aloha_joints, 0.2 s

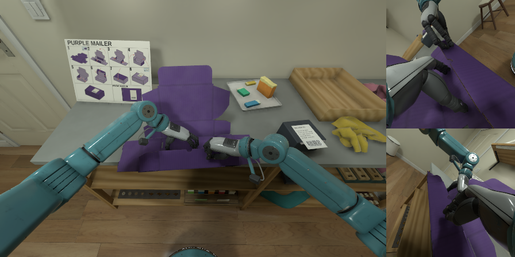R joints 30 37 -42 110 65 -44 -26, 453 -59 851, 17 34 -93, 40 83 38, 0, tips 12 42 122, 22 47 125, 4 50 124. L joints 53 18 -48 74 72 -72 -54, 514 48 816, 2 -2 -100, -3 100 -3, 96, tips 16 9 123, 21 -106 124, 4 -106 126. Torso joints 294. Base. Head 0 49. Camera 150 0 1347, 66 0 -75, 0 -100 0
[0.920, 0.305, -0.843, 1.290, 1.262, -1.254, -0.950, 1.00, 0.016, 0.009, 0.123, 0.021, -0.106, 0.124, 0.004, -0.106, 0.126, 0.527, 0.637, -0.735, 1.914, 1.127, -0.771, -0.457, 0.00, 0.012, 0.042, 0.122, 0.022, 0.047, 0.125, 0.004, 0.050, 0.124, 0.294, 0.000, 0.000, 0.000, 0.000, 0.849]

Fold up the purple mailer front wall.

[0.916, 0.304, -0.850, 1.281, 1.254, -1.255, -0.946, 0.89, 0.018, 0.006, 0.123, 0.021, -0.106, 0.124, 0.004, -0.101, 0.126, 0.514, 0.648, -0.729, 1.943, 1.108, -0.775, -0.433, 0.00, 0.013, 0.043, 0.122, 0.023, 0.050, 0.125, 0.004, 0.050, 0.125, 0.294, 0.000, 0.000, 0.000, 0.000, 0.849]
